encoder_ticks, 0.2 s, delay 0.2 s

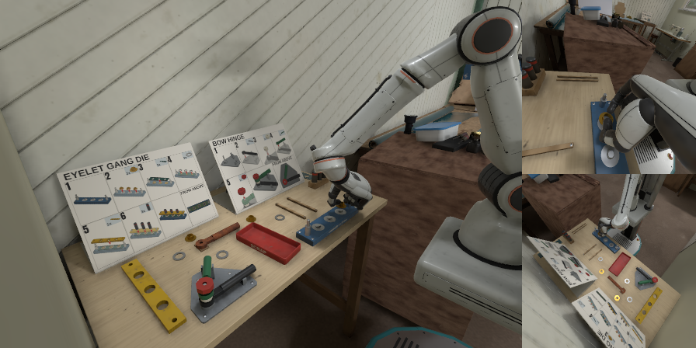R joints -26 19 123 -61 82 154, 481 22 53, 31 -19 -93, -50 -87 1, 5, tips 24 47 155, 26 82 157, 9 64 89, -14 61 80, -32 60 73. Torso joints 510. Base. Camera 81 828 546, 66 -64 -39, -71 -71 -2
1747,2260,3443,1348,2977,3800,5,24,47,155,26,82,157,9,64,89,-14,61,80,-32,60,73,510,0,0,2048

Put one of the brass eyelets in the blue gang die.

1748,2268,3444,1353,2968,3800,0,25,51,153,27,78,155,9,64,89,-15,61,80,-31,60,72,510,0,0,2048
